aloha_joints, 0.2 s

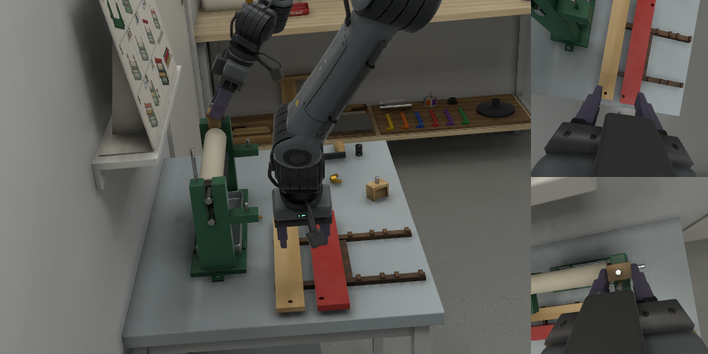R joints 15 42 -76 116 14 -72 66, 350 -122 985, 49 1 -87, 1 -100 0, 41. L joints -3 74 -59 103 -27 0 6, 185 329 911, 1 -47 -88, -100 -1 0, 60. Torso joints 674. Base. Camera 195 1562 1648, 3 -89 -45, -100 1 -9
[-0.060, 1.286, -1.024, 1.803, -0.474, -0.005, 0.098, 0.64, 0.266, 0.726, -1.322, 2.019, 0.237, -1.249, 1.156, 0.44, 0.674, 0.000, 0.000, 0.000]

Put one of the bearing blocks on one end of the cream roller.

[-0.061, 1.286, -1.024, 1.803, -0.474, -0.005, 0.098, 0.64, 0.264, 0.721, -1.326, 2.005, 0.239, -1.242, 1.157, 0.33, 0.674, 0.000, 0.000, 0.000]
